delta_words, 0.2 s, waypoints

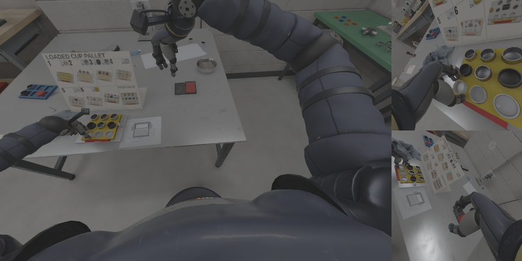R -92 265 398, 0 100 1, -68 -1 74, 39, tips 15 19 124, 24 74 125, 6 73 125, -10 40 66, -21 40 59. L -561 578 331, 1 100 1, 73 0 -68, 45, tips 15 -17 124, 23 -76 125, 6 -77 126, -10 -40 66, -21 -39 59. Base. Camera 1356, 0 86 51, 100 0 0

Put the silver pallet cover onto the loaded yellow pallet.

R near 1 open 1t500499500i500501500m500500500r500500500l499500499 L up 17 tipaway 0 close 1t499501500i500500500m500500500r500500500l501500500 B500500500
